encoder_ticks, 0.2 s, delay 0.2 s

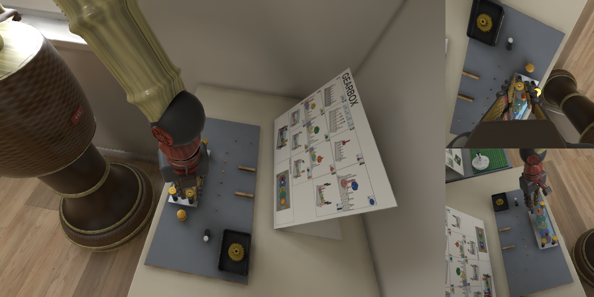R joints 21 33 37 79 1 31 49, 590 -208 97, -1 1 -100, -94 -34 0, 20. Torso joints 351. Base. Camera 661 -419 606, 0 57 -82, 99 8 6
2283,2420,2467,2952,2054,2403,2603,20,351,0,0,2048

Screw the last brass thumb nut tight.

2282,2420,2467,2951,2051,2402,3234,16,351,0,0,2048
